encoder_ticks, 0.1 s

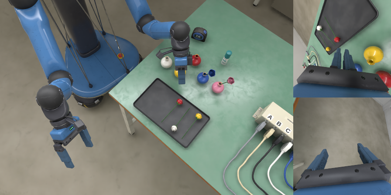R joints 15 53 98 0 -106 133, 713 -387 228, 68 -19 -71, 32 -79 52, 94. L joints -4 38 100 14 -106 59, 683 120 88, 51 -27 -82, -58 59 -56, 12. Torso joints 453. Camera 966 -283 1099, -29 21 -93, 62 79 -1
2221,2648,3164,2048,845,3558,94,2002,2485,3190,2210,846,2722,12,453

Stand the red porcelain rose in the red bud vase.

2221,2648,3164,2049,845,3558,94,1970,2511,3133,2230,870,2927,12,453
